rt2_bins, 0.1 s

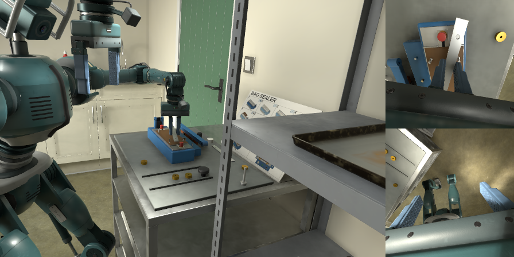R 379 -173 383, 0 0 -100, 0 -100 0, 110. L 418 304 123, 0 0 -100, -93 -36 -1, 17. Base. Camera 681 -690 481, -18 93 -31, 98 20 5

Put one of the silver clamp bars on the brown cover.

0 128 128 128 128 128 128 0 119 134 128 127 127 142 254 128 128 128
